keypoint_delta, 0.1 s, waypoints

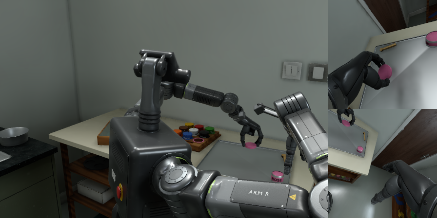R 383 416 783, 0 100 0, 75 0 66, 96, tips 15 -12 123, 21 106 124, 4 106 125, -13 107 122, -28 104 102. L 388 558 1253, 0 100 0, -99 0 -13, 46, tips 15 -16 124, 24 -78 125, 6 -77 125, -10 -42 57, -22 -41 51. Base. Camera 646, 0 29 96, 100 1 0

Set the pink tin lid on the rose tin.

R499500500501501502503499499 L523500419514500500486500497t501489499i500506499m500505499r500499499l500500500 B499500500
